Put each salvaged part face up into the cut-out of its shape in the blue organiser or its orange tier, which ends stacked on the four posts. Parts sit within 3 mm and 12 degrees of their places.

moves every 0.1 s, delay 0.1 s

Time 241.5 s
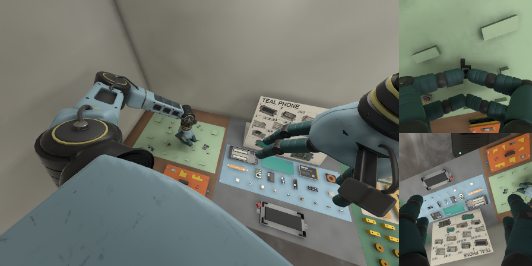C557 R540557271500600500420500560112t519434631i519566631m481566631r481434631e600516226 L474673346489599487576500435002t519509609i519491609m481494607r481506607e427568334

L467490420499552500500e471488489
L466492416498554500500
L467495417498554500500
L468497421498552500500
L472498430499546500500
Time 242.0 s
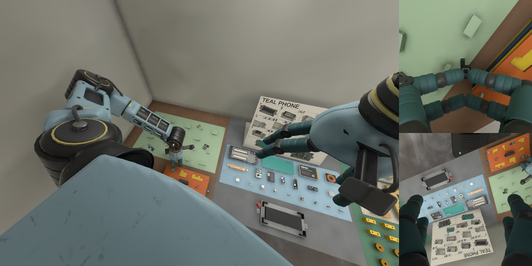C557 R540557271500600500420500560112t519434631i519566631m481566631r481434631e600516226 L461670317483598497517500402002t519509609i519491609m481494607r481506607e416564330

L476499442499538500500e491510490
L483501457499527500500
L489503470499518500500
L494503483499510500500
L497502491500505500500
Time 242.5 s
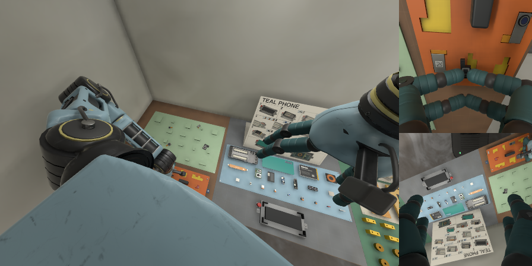C557 R541557271500600500420500560112t519434631i519566631m481566631r481434631e601516226 L453671298483599503474499403002t519509609i519491609m481494607r481506607e413568327

hold
hold
L500500499500500500500
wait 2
L500503499
L500507499500501500500
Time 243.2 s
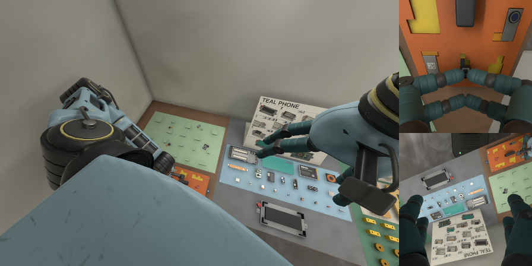C557 R541557271500600500420500560112t519434631i519566631m481566631r481434631e601516226 L453671297483599504471499404002t519509609i519491609m481494607r481506607e413568327

L500509499
L500508499
L500507500
L500505499
hold
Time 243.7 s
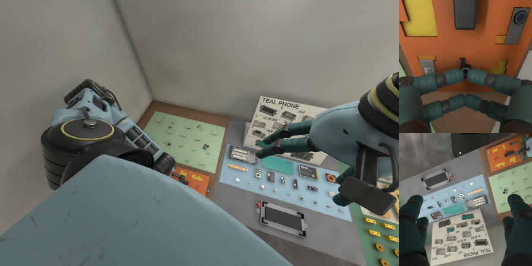C557 R541557271500600500420500560112t519434631i519566631m481566631r481434631e600516226 L453674297483598504470499405002t519509609i519491609m481494607r481506607e414570327

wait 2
Lt500496498i500506497m500503498r500497498
Lt500499499i500502499m500501499r500499499
L499500499t500501500i500499500m500499500r500501500
Lt500504500i500496500m500497500r500503500
Lm500497500r500503500
hold
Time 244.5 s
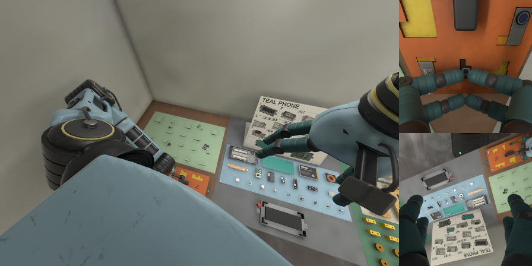C557 R541557271500600500420500560112t519434631i519566631m481566631r481434631e601516226 L453675297483599504470499404004t519511608i519490608m481492607r481508607e414570327

L500500499r500502500
Lt500502501i500498501m500499500
L500499499i500498501
L500496499
L499492500t500506501i500493501m500494501r500506501
L496488504500501501500t500505500i500495500m500493501r500507501
L491485511500503501500t500503500
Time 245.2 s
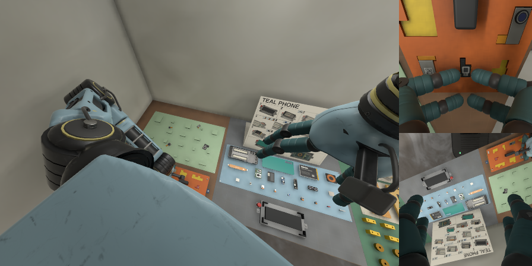C557 R541557271500600500420500560112t519434631i519566631m481566631r481434631e600516226 L453674297483599504470499404013t519515609i519486609m481489608r481511608e414570327

L482485525501506501500i500499500m500496501r500504501
L473487538501509502500
L463488550502512502500
L457489559502515503500
L453490564503516503500
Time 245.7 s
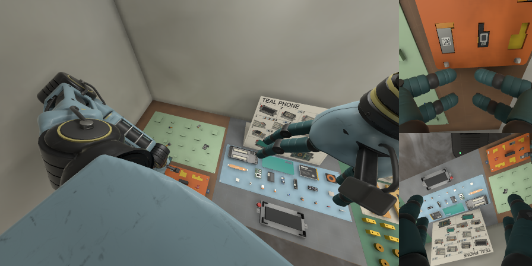C557 R540557271500600500420500560112t519434631i519566631m481566631r481434631e601516226 L446669307482598505463498407020t519518609i519482609m481483609r481517609e404561322

L452492565503516503500
L453495563503516503500
L456497559503515503500
L462498552503513503500
L469499543503511502500
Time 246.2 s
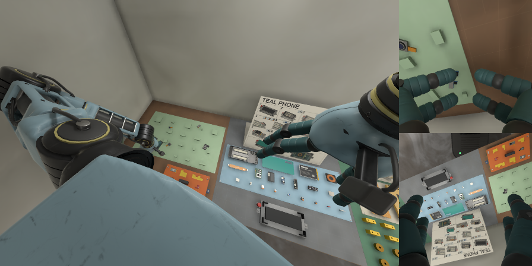C557 R541557271500600500420500560112t519434631i519566631m481566631r481434631e601516226 L428666332480597512445499417020t519518609i519482609m481483609r481517609e395552313

L477501531503508502500
L485503520502506501500
L492503511
hold
hold
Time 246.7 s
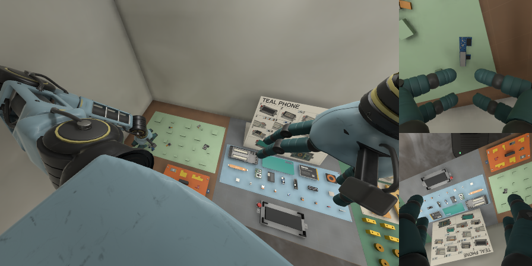C557 R541557271500600500420500560112t519434631i519566631m481566631r481434631e601516226 L419667345480597516436500423020t519518609i519482609m481483609r481517609e394551312

L500499499
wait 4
L500499498
hold
hold
L499504499
L498510500
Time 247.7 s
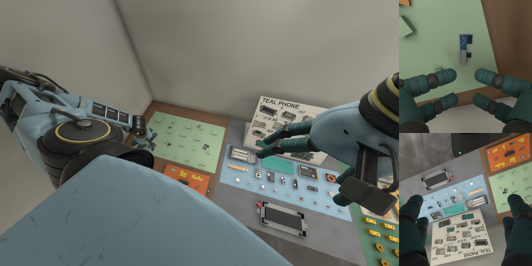C557 R541557271500600500420500560112t519434631i519566631m481566631r481434631e601516226 L419667345480597517435500424020t519518609i519482609m481483609r481517609e394551312

L497518501
L496523502
L496524502
L496522501
L497517501
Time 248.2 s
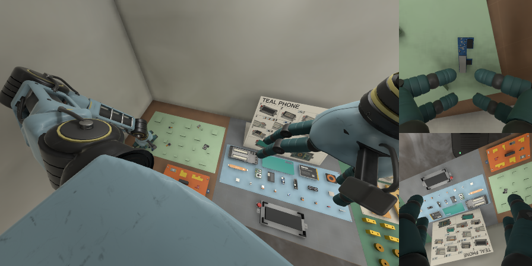C557 R541557271500600500420500560112t519434631i519566631m481566631r481434631e601516226 L418675346480597517435500424020t519518609i519482609m481483609r481517609e397554316

L498512500t500495500i500505500m500505500r500495500
L499507500
Lt500495500i500505500m500505500r500495500
L500501499t500495500i500505500m500505500r500495500
Lt500495500i500505500m500505500r500495500
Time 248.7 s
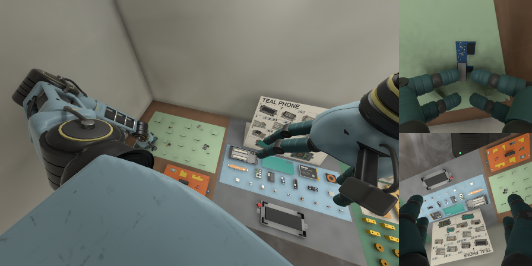C557 R541557271500600500420500560112t519434631i519566631m481566631r481434631e601516226 L417679347480597517435500424010t519513609i519487609m481487609r481513609e400557318

Lt500500499i500500501m500505500r500495500
Lt500500499i500500499m500505500r500495500
Li500500499m500505500r500495500
Lt500497499i500503499m500501499r500499499
Lt500496498i500505498m500502497r500498497
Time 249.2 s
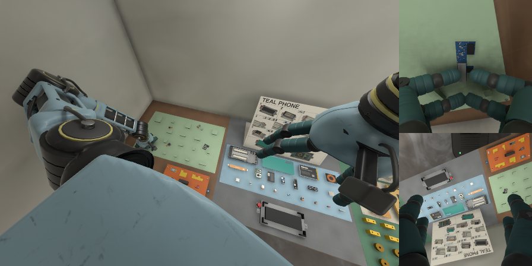C557 R541557271500600500420500560112t519434631i519566631m481566631r481434631e601516226 L417679347480597517435500424009t519512609i519487609m481493610r481507610e400557318

hold
L500498499i500506497m500503497
L500496499t500495498r500497498
L500491499
L500487499t500497498i500504497m500501499r500499499
L500488499
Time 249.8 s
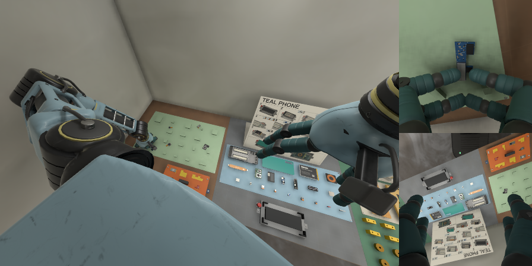C557 R541557271500600500420500560112t519434631i519566631m481566631r481434631e601516226 L417678347480597517435500424008t519511610i519487610m481494608r481506608e400556318

Li500505497
hold
hold
hold
hold
